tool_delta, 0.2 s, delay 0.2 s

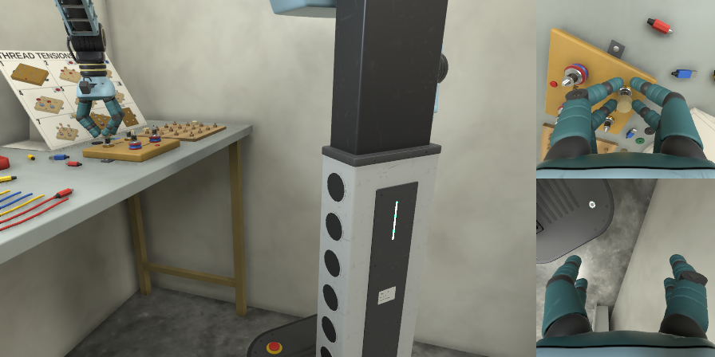R 356 548 1037, -8 98 20, 1 -20 98, 112, tips 19 -66 131, 19 66 131, -19 66 131, -19 -66 131. L -420 169 908, 0 100 0, -99 0 -13, 7, tips 19 13 129, 19 -10 128, -19 -20 131, -19 16 130. Base. Camera 1076, 0 31 95, 100 1 0

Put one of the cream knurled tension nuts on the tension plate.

R500500500500500500500t500500500i500500500m500500500r500500500 L490517500500500612501t500500500i500500500m500512496r500493498 B500500500
